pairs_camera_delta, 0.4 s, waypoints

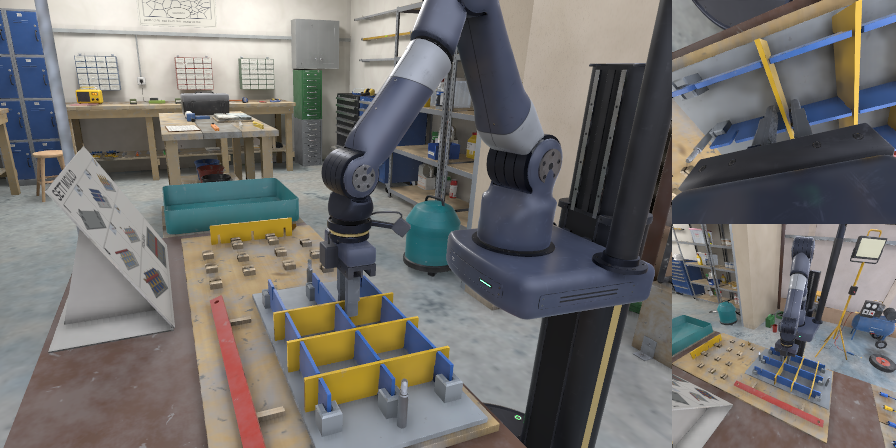R 20 135 758, -1 95 32, 34 30 -89, 22. Base. Camera 434, 1 -95 -32

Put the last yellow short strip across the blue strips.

position x=-1 y=-21 z=-6 grip=+1 | base forward=+0 left=+0 turn_left=+0.0
